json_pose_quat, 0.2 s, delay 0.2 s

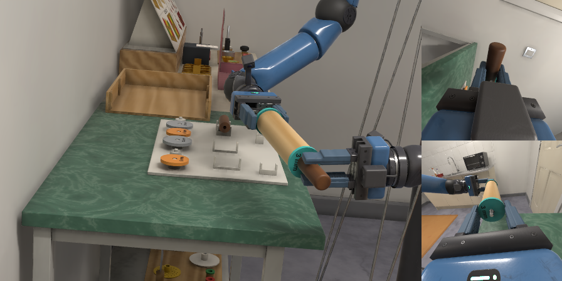R 465 24 157, 30 95 -8, 95 -30 -1, 54. L 537 254 140, 90 -43 -8, 12 5 99, 27. Base. Camera 1241 1092 476, -50 -82 -27, -86 50 9
{"right": {"position": [0.465, 0.024, 0.157], "rotation": [0.403, -0.593, -0.432, -0.546], "gripper": 0.054}, "left": {"position": [0.537, 0.254, 0.140], "rotation": [0.589, 0.605, 0.419, 0.333], "gripper": 0.027}, "base": [0.000, 0.000, 0.000]}

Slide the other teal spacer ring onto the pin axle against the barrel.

{"right": {"position": [0.464, 0.025, 0.157], "rotation": [0.401, -0.591, -0.434, -0.548], "gripper": 0.072}, "left": {"position": [0.537, 0.254, 0.141], "rotation": [0.592, 0.602, 0.422, 0.330], "gripper": 0.000}}
